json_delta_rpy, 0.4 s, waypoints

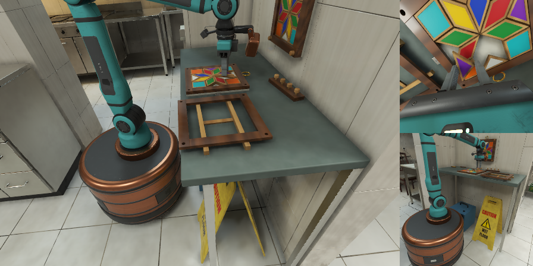R 554 -162 926, 0 0 -100, 32 95 0, 39. Camera 396 -921 1232, 4 78 -63, 99 -10 -6

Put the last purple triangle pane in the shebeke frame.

{"arm": {"position": {"x": -37.1, "y": -16.9, "z": -8.1}, "rotation": {"roll": -0.2, "pitch": 0.1, "yaw": 16.6}, "grip": 0.26}}
